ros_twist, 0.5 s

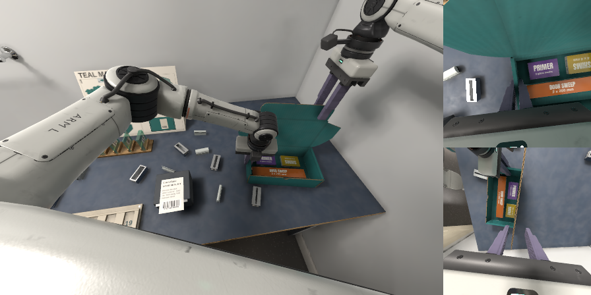R 601 -222 248, -4 0 -100, 99 13 -4, 44. L 492 -24 39, 21 5 -98, 13 -99 -2, 9. Base. Head 12 52. Camera 142 16 560, 60 13 -79, 21 -98 0

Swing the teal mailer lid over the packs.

right_twist: {linear: {x: 0.000, y: 0.000, z: 0.002}, angular: {x: -0.01, y: 0.00, z: 0.00}}
right_gripper: {position: 0.000}
left_twist: {linear: {x: 0.000, y: 0.000, z: 0.000}, angular: {x: 0.00, y: 0.00, z: 0.00}}
left_gripper: {position: 0.000}
cmd_vel: {linear: {x: 0.000, y: 0.000}, angular: {z: 0.000}}
head: {pan: 0.00, tilt: 0.00}
